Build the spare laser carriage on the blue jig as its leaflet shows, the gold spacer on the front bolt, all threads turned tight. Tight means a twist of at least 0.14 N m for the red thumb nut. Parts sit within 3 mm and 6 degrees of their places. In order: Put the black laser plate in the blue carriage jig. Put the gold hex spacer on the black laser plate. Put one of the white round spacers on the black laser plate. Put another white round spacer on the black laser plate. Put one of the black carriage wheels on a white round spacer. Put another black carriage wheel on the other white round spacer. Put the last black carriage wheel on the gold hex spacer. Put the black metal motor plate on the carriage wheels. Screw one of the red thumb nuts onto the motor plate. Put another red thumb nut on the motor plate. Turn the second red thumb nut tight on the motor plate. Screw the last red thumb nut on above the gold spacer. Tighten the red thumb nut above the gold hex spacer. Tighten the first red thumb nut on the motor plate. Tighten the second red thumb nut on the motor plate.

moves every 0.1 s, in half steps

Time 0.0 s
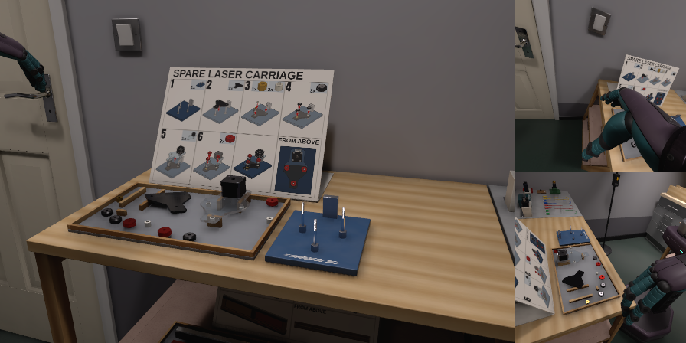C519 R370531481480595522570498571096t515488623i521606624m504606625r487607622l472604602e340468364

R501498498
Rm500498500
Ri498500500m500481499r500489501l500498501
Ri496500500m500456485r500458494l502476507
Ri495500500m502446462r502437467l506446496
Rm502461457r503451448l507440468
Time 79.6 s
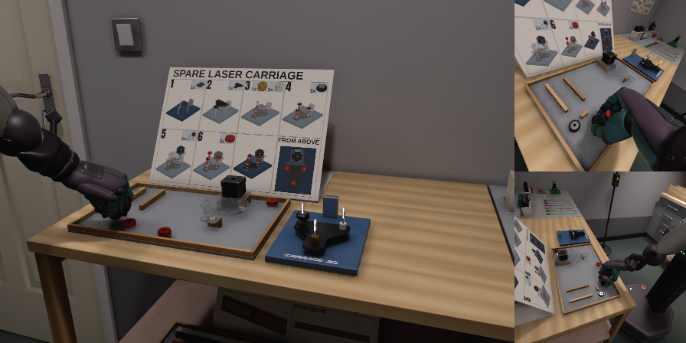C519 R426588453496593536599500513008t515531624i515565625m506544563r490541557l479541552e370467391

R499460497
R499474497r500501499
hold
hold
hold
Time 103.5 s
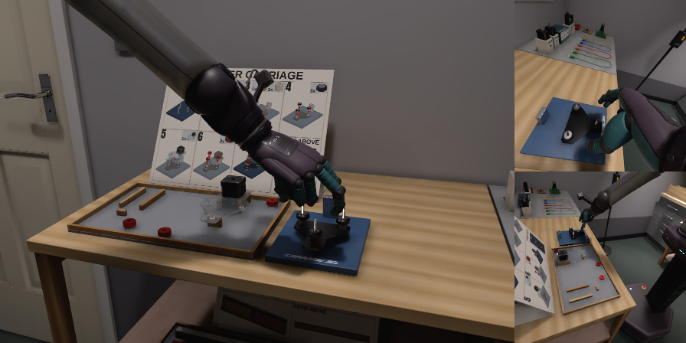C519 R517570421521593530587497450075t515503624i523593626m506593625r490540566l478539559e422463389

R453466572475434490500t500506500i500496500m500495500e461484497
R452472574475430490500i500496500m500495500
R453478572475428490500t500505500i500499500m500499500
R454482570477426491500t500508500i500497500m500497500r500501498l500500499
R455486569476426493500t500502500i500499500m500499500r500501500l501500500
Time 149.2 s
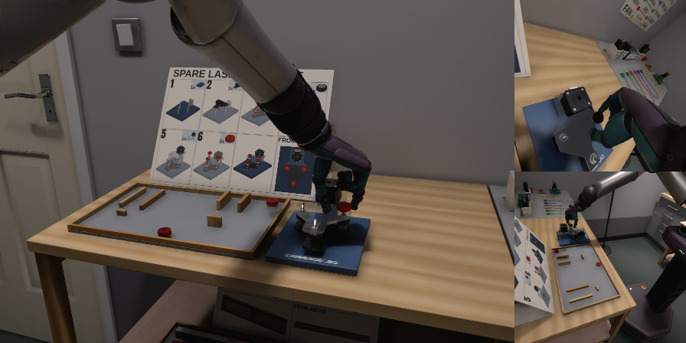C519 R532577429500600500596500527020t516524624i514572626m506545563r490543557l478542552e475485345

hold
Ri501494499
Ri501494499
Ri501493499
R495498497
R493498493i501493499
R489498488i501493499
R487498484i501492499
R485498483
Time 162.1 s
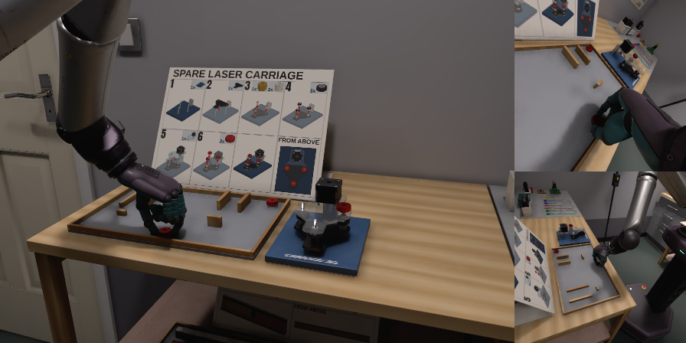C519 R454591437500600500600500505010t515530624i515565625m506544573r490540565l479539559e459481376

Rt501510497i501490497
Rt501511497i502489497m500500497r500500497l501501497
Rm500500497r500500497l501500497
Rm500500497r500500497l500500498
Ri501490497m500500497r500500497l500500498
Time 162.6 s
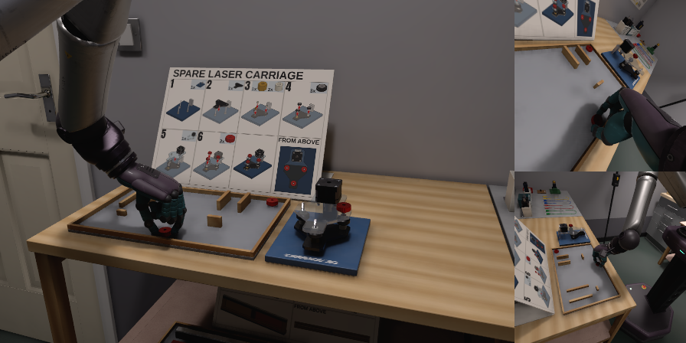C519 R454591437500600500600500505009t515530624i516565625m507544568r490540560l479539555e459481376

hold
R499496497m500500497r500501497l500501498
R499490497
R499476497m500500497l500501498
R499460497r499501499
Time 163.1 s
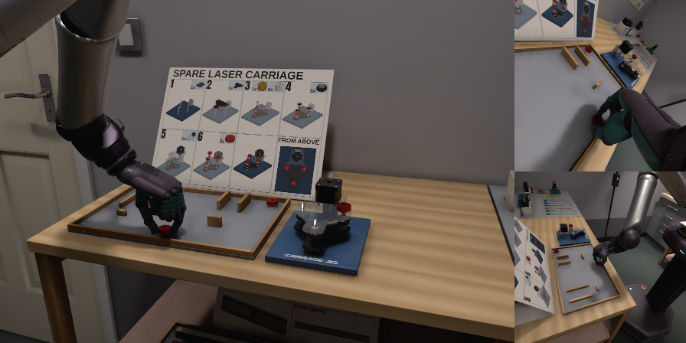C519 R454590437500600500600500505009t515530624i516564625m507544565r491541557l479541552e459480376

R499452497
R498456499m500501499r499501499l500501499
R501468498
hold
Rr500501499
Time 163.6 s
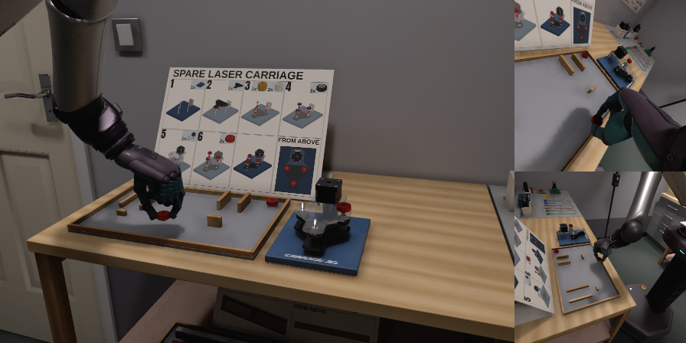C519 R454583437500600500600500505010t515530624i516564625m507545563r490542556l478542551e458475373

R498496499
hold
hold
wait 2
R512480496505502496500e503492485
R528460495513502492500
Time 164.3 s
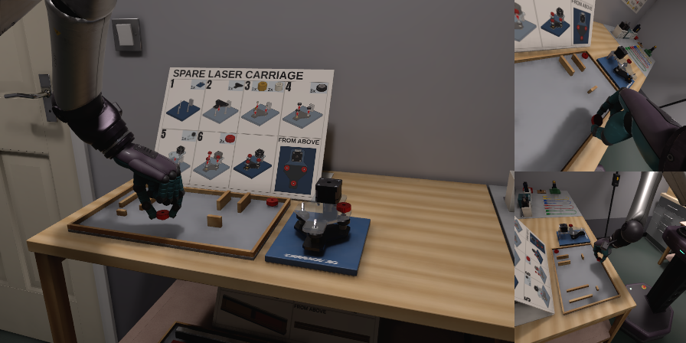C519 R454582437500600500600500505010t515530624i516564625m507545563r490543556l478542551e458475372

R554442491523506487500
R576436489532508481500
R598440488538514477500
R616446487536516476500e504474445
R630458487528520480500e513490453
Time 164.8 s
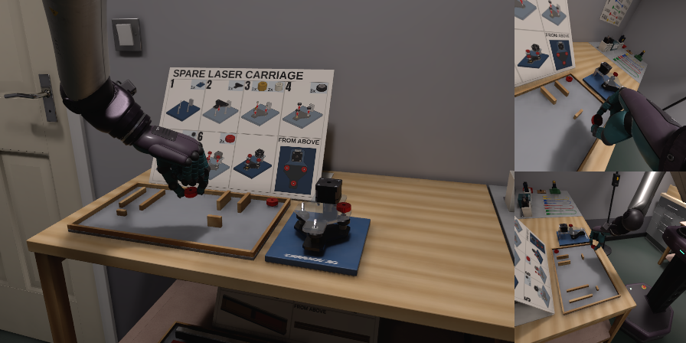C519 R469571437513597520599487497010t515530624i516564625m507545563r490543556l478542551e457467362

R639466489517520485500e519502462
R647476492503522495500e524512473
R648484493491522506500e529524483
R644492495479520517500e535538495
R633498497473518525500
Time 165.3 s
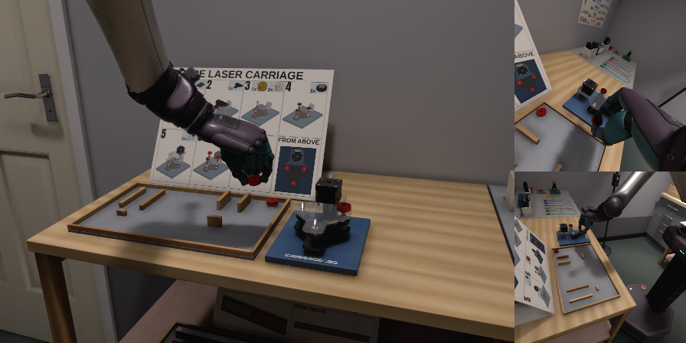C519 R498566435518596519597485482010t515530624i516564625m507545563r490543556l478542551e462470356

R613504498471514528500
R592510497474512528500
R564520498480506522500
R542528500486504517500
R523532499
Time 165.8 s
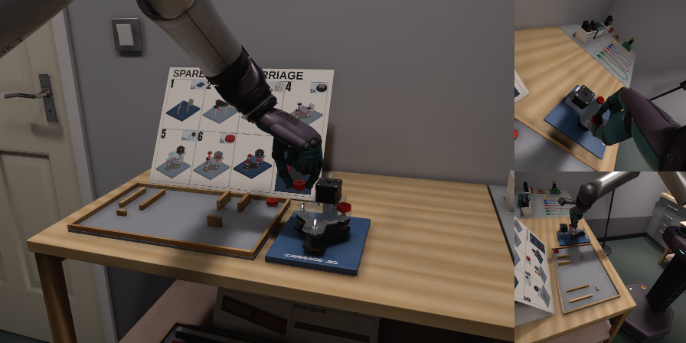C519 R515569435503600502597498476010t515530624i516564625m507545563r490543556l478542551e468480359

R508532498
R501524498
hold
hold
hold
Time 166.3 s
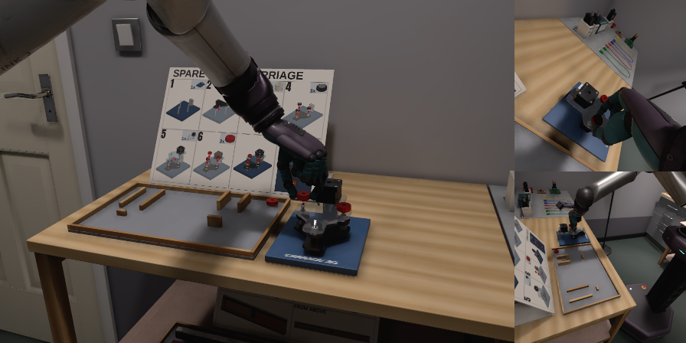C519 R517574435500600500597500476010t515530624i516564625m507545563r490543556l478542551e470483361

hold
hold
hold
R498498499
hold
R497498501
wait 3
R498500499
R498502499
R498508499
R498510499
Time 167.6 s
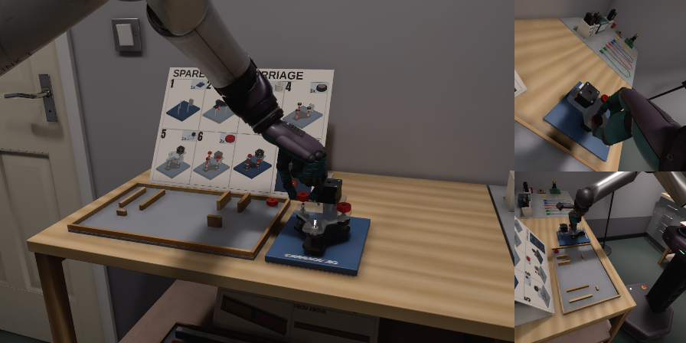C519 R517575435500600500597500476010t515530624i516564625m507545563r490543556l478542551e470484361

R498510499
R498508499
hold
hold
hold
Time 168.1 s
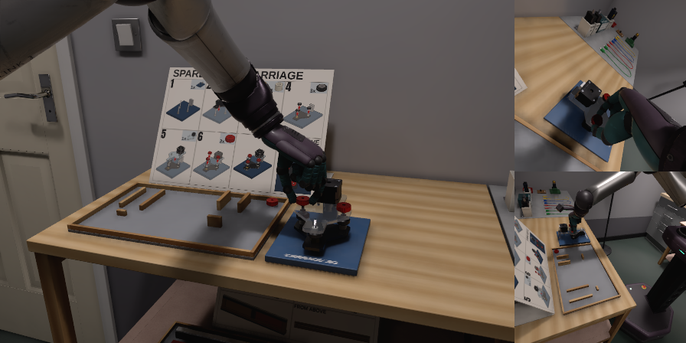C519 R517576435500600500597500476010t515530624i516564625m507545563r490543556l478542551e470485362

hold
R497498498t500506499i500495499
R492498497t500499500i500499500
R486498495t500498500i500502500
R482498495t500496500i500503500
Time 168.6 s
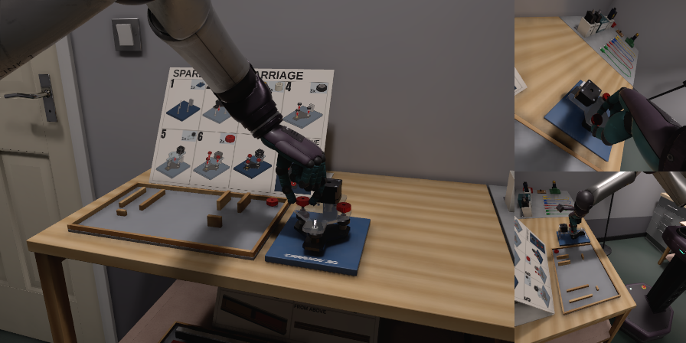C519 R516576435500600500597500476012t515529624i515567625m507545563r490543556l478542551e470484362

R482498495t500495500i500503500
R482498495
R482498495i501498499
R481498496i501496499
R481500496i501494499
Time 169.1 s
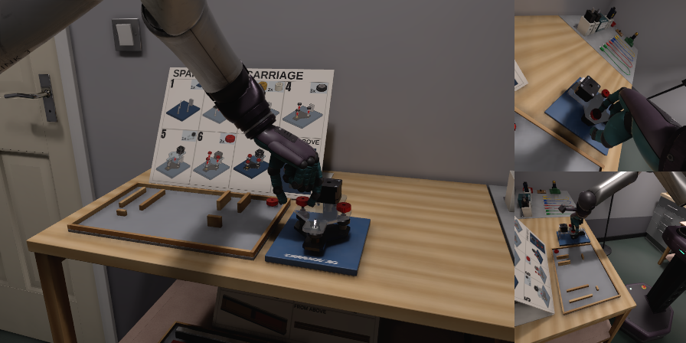C519 R513576434500600500597500476020t515525624i515575626m507545563r490543556l478542551e469483361

R481500496
R481498496i501491498
R480498498i501489498
R478498500i501488498
R481498504500498500500i502488498
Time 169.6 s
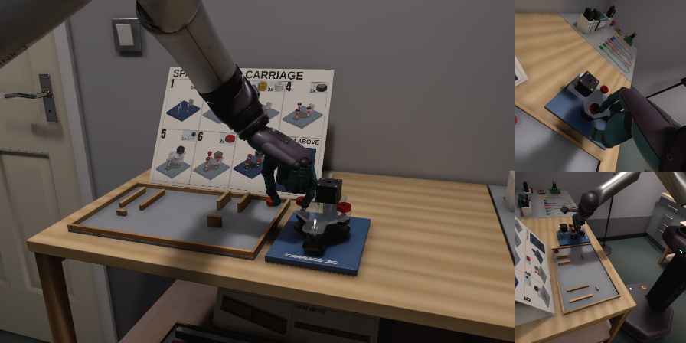C519 R510576433500600500597500475020t515524624i514573625m507545563r490543556l478542551e469482361

R482498509
R485498511i502493499
R486498513i502496500
R491500513i501500501
R494500513t500499500i499504501m500499502r500499502l500499501
